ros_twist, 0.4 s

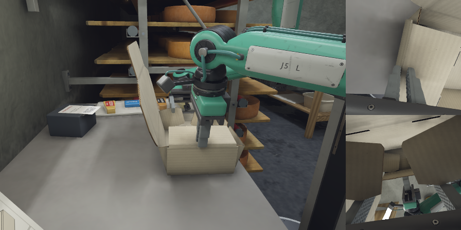R 417 -180 91, 18 95 -24, -98 19 0, 95. L 468 51 99, -1 -16 -99, -15 -97 16, 10. Base. Camera 656 484 337, -25 -90 -36, -97 26 1

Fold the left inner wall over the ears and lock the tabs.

right_twist: {linear: {x: 0.005, y: 0.018, z: -0.037}, angular: {x: -0.01, y: -0.03, z: 0.00}}
right_gripper: {position: 0.072}
left_twist: {linear: {x: 0.000, y: 0.002, z: 0.000}, angular: {x: 0.00, y: 0.00, z: 0.00}}
left_gripper: {position: 0.009}
cmd_vel: {linear: {x: 0.000, y: 0.000}, angular: {z: 0.000}}
